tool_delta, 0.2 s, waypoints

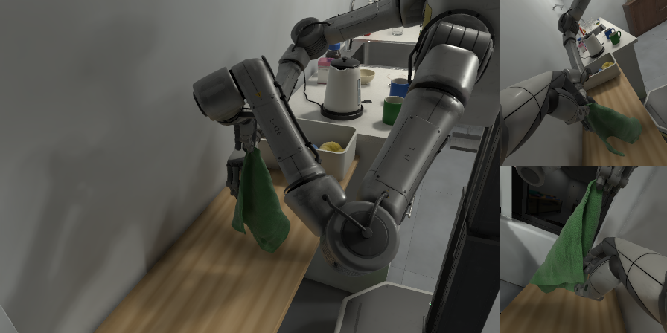R -37 624 842, 10 89 -44, -48 -34 -81, 31, tips 15 27 134, 25 74 135, 6 74 135, -11 74 131. L -30 450 784, 3 99 14, -21 14 -97, 0, tips 19 -51 132, 20 -62 136, 5 -57 134, -12 -54 132. Camera 818, -3 54 84, 100 6 0

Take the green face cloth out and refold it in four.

R506496507500500500499t500501500i500500500m500500500r500499500 L500500500t502476488i501522490m501508496r500500500
